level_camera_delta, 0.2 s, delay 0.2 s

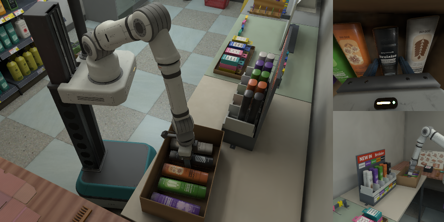R 91 913 622, 17 99 -4, 23 0 97, 60. Base. Camera 937, -1 71 71, 100 1 0

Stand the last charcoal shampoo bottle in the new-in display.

R500502500500500500483 B500500500
